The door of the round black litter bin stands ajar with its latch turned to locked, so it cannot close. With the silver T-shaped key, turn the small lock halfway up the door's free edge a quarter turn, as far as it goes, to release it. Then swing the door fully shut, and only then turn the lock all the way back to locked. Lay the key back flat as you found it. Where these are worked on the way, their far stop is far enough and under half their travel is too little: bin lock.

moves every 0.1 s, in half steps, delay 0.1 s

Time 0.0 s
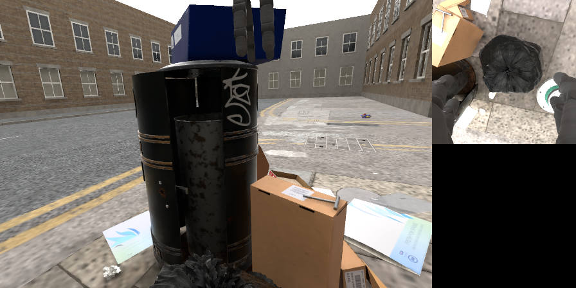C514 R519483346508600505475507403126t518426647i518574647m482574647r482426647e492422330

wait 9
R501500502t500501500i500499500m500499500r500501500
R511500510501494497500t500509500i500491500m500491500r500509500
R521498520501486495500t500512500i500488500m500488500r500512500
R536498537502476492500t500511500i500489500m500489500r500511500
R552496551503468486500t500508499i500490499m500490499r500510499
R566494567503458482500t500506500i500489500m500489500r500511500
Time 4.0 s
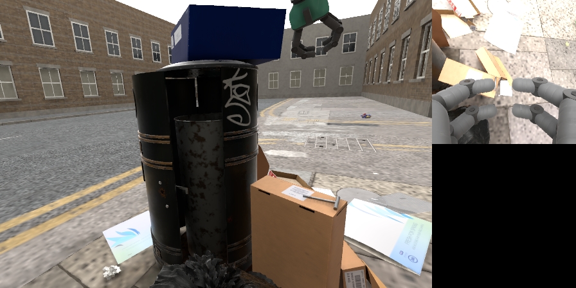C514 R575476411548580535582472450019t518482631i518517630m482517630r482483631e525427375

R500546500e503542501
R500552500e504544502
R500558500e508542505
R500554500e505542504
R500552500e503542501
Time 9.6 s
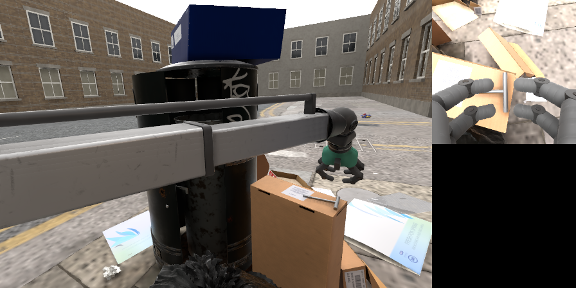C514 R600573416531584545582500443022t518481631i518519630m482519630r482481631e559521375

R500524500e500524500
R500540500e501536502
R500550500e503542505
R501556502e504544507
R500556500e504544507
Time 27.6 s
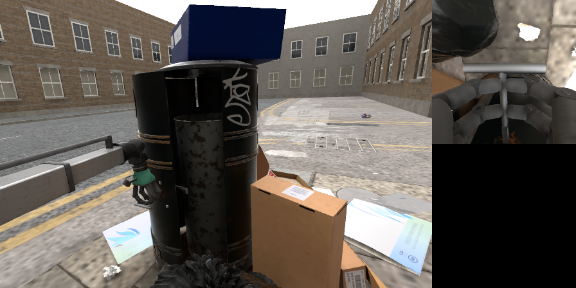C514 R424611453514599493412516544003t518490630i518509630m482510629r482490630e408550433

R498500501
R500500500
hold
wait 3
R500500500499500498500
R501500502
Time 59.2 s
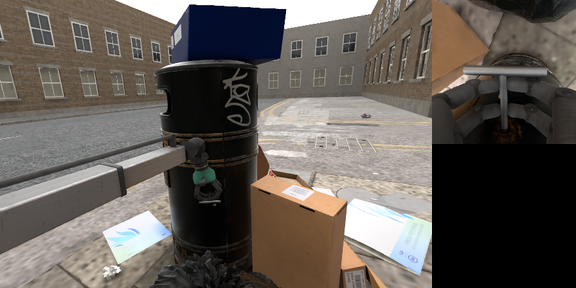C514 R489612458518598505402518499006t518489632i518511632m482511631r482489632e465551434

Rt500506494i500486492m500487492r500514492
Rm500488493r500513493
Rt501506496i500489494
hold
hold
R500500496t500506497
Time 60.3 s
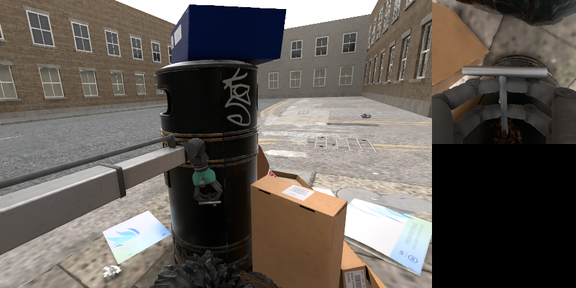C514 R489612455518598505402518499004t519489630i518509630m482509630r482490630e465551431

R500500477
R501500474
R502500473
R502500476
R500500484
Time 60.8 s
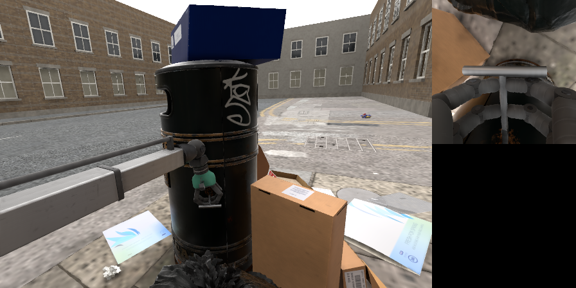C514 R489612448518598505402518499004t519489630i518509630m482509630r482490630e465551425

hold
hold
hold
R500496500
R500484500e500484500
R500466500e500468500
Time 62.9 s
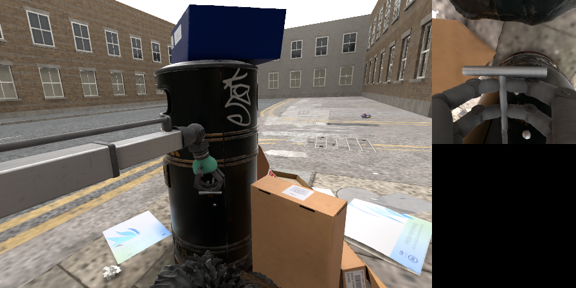C514 R493595446521597511404519520004t519489630i518509630m482509630r482490630e465535420

R543488490536570502500
R548486490537574503500
R547486493539576507500i501490494m501489493r501513492
R548486494539574511500
R550486491539574514500
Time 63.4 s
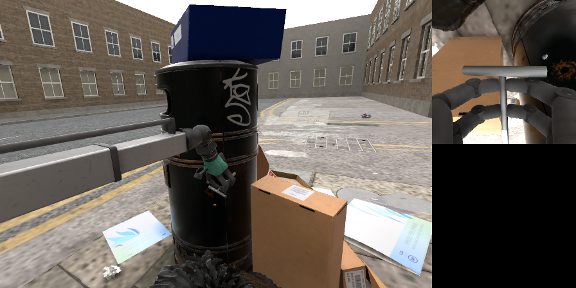C514 R505591444530592526440497580004t519489630i518509630m482509630r482490630e471535409

R550488491540574516500
R551488492538574517500
R553488491537572520500
R553488491538572521500i501490495m501489494r501512493
R555488490538572524500
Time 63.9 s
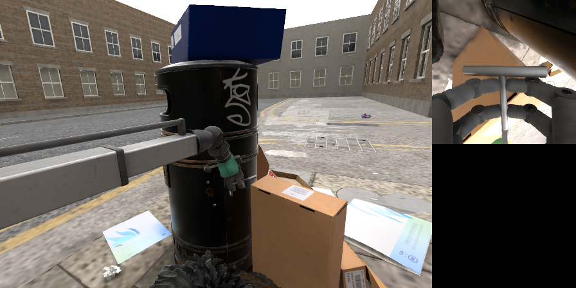C514 R520588442538586535507459591004t519489630i518509630m482509630r482490630e480535402

R556492492539570526500
R558494491537570527500
R559496490536572529500i501490494m501489493r501512492
R559494490536572529500i501490494m501489493r501512492
R559496490535570530500i501490495m501489494r501512493
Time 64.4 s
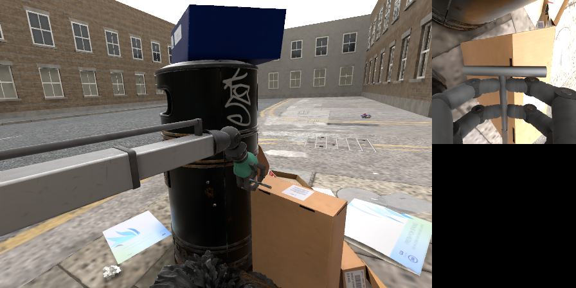C514 R536586440541583538570444544004t519489630i518509630m482509630r482490630e492536398

R561500489533570532500i501490494m501489493r501512493
R561502489534572533500i501490494m501489493r501512493
R563504488532572534500i501489494m501489493r501512493
R562506486530572534500i501490494m501489493r501512493
R562506486530572534500i501490494m501489494r501512493
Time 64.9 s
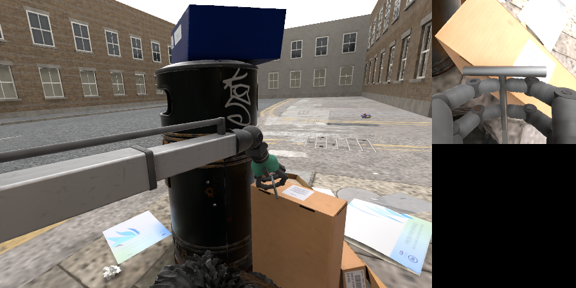C514 R553587436541584536590468472004t519489630i518509630m482509629r482490630e508535397

R562508483528572535500i501490494m501489494r501512493
R562510483525574534500i501490494m501489494r501512493
R561510484523574535500i501490494m501489493r501512493
R561512482522574533500i501490494m501489493r501512493
R560512480521574534500i502489494m501489493r501512493
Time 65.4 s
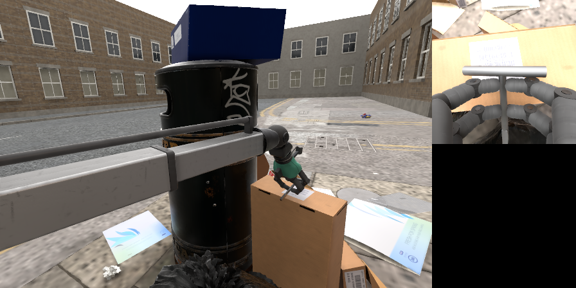C514 R570590431536588530552508415004t519489630i518509630m482509629r482490630e527535397

R559512478518576534500i502489494m502489494r502512493
R558514477515576533500i502489494m502489494r502512493
R554512477512574532500i502490494m502489494r502512493
R551512476509570530500i502490494m502489494r502512493
R540510481506558525500i502490494m502489493r502512493
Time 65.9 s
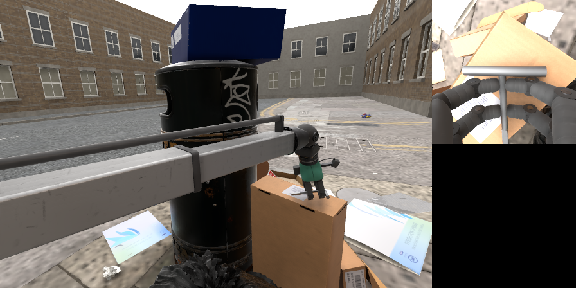C514 R586593425526594521479527406004t519489630i518509630m482509630r482490630e548535397

R530506484505546520500t499506496i502489494m502489493r502512493
R522504487504534514500i502489494m502489493r502512493
R515502491501522509500i502489494m502489494r502512493
R505500497499510505500t500506497i502490494m502489494r502512493
R502500499498504501500i502490494m502489494r502512493
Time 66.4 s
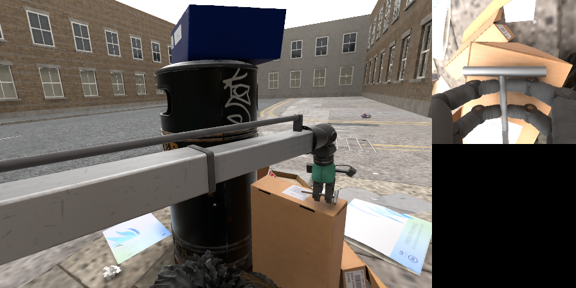C514 R593595421518597517445524420004t518489630i518509630m482510629r482490630e561535396

Ri502490494m502489494r502512493
Ri502490495m502489494r502512494
Ri502490494m502489493r502512493
R500508500i502490494m502489493r502512493e499510498
R500520500i502490494m502489494r502512493e499520498
R500524500i502490494m502489494r502512493e499526498
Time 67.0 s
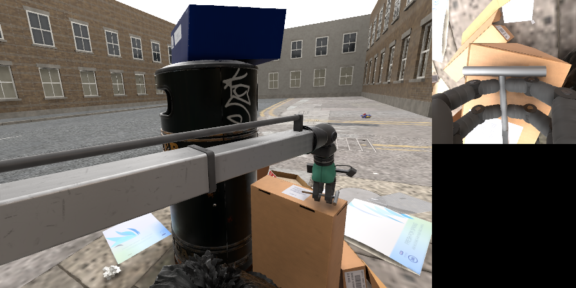C514 R593595421518597516444523421004t518489630i518509630m482509629r482490630e561536397

R500516500i502490494m502489494r502512493e499516498
Ri502490494m502489494r502512493
Ri502490494m502489494r502512493
Ri502490494m502489494r502512493
Ri502490494m502489494r502512493
Ri501490495m501490495r501511495
Rt500503499i501495498m501495498r501505498
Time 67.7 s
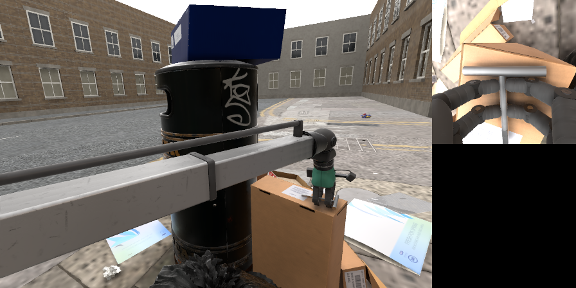C514 R593599421518597516444523421004t518489630i518509630m482509629r482490630e561539397

Rt500499500i500501500m500500501r500501500
Rt500498500i500502500m500502500r500499500
Rt500497499i500503499m500503499r500498499
Rt500496499i500503499m500504499r500496499
Rt500496500i500506500m500506500r500495499
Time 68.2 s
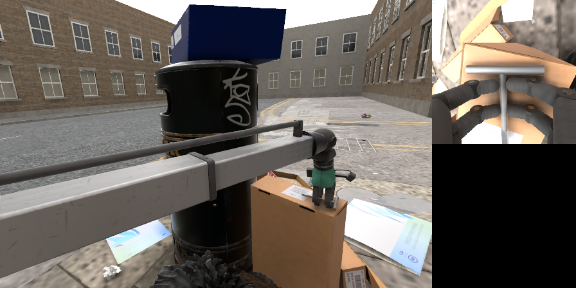C514 R593599421518597516444523421009t518486630i518511630m482512630r482488630e561539397

Rm500506501r500496500
Rm500506501
Rt501500500
Rm500504501
hold
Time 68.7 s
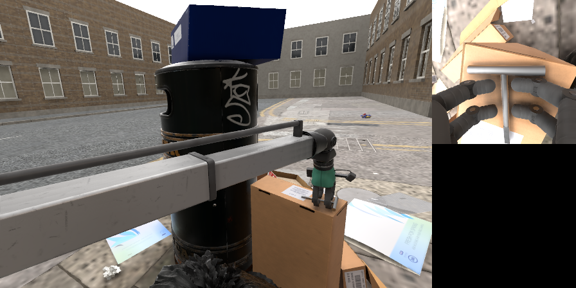C514 R593599421518597516444523421017t518483630i518517630m482518630r482483630e561539397

Rm500503502
Rm500502502
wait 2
R500494500m500501502e499494498
R500480500e499480498
R500466500502500499500m500500501e499466498
R500462500m500498499e499464498
R500472500e500472500
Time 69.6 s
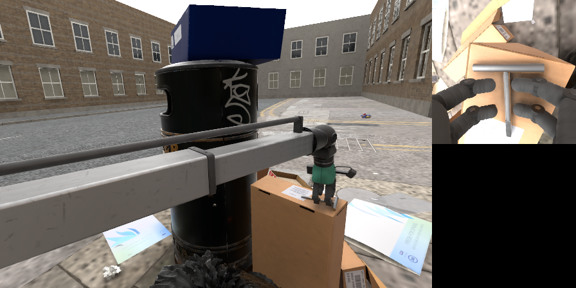C514 R593595421518597516444524421017t519483630i518517630m482519632r482483630e561535397

hold
hold
R491500493502500496500t500498500i500502500m500501499r500498500
R479494485507500491500t500495501i500505501m500504500r500495501
R465488472510500485500t500491500i500509500m500508500r500491500
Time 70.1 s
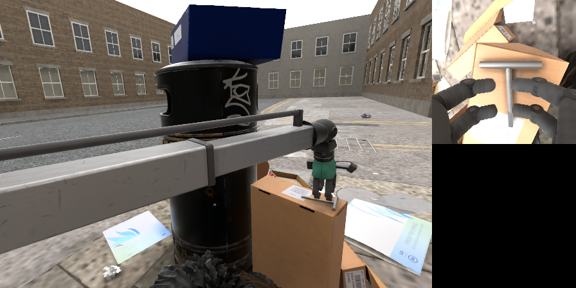C514 R592591420519597517444525421018t519483630i518517630m482517631r482483630e560532396

R456484461513500478500t500497500i500504500m500504500r500496500
R448478457513500476500t500491500i500510500m500510500r500490500
R447474455513500476500
R453476461513500478500
R463480469510502482500
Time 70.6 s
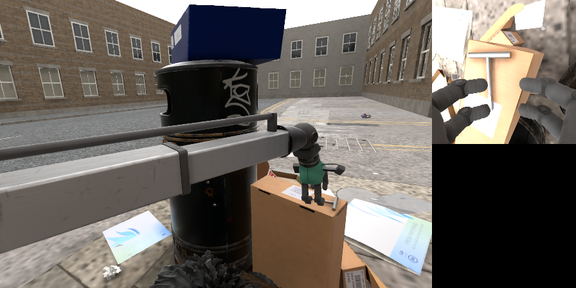C514 R580586411537588528451544425040t519472631i518528631m482528631r482472631e537532379

R473486479506502487500
R483490487505500492500
R491496493
hold
R500500500
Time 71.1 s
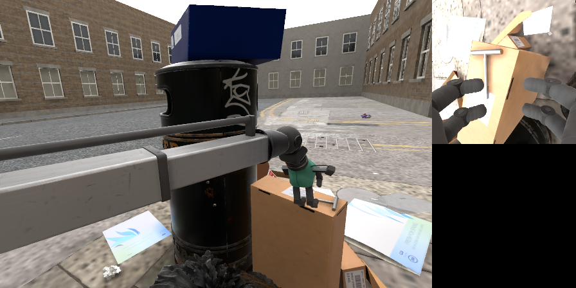C514 R574582405547582533456554428045t519470631i518531631m482530631r482470631e524532371

hold
hold
hold
hold
hold
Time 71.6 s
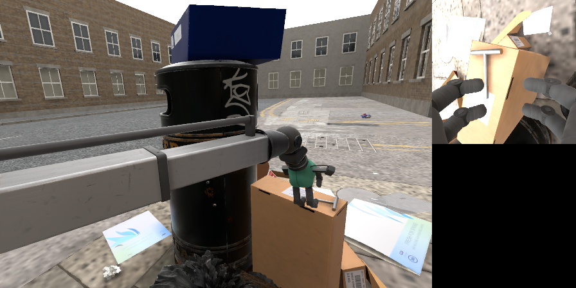C514 R574582405547582533456554428045t519470631i518531631m482530631r482470631e524532371

hold
hold
hold
hold
hold
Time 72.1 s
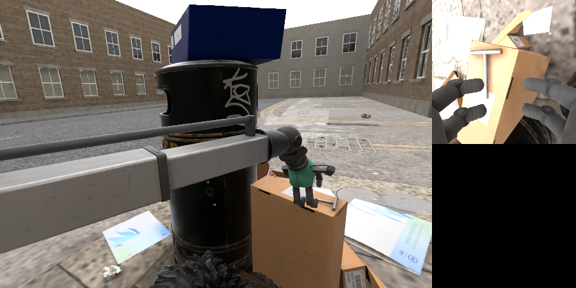C514 R574582405546582533456554428045t519470631i518531631m482530631r482470631e524532371

done
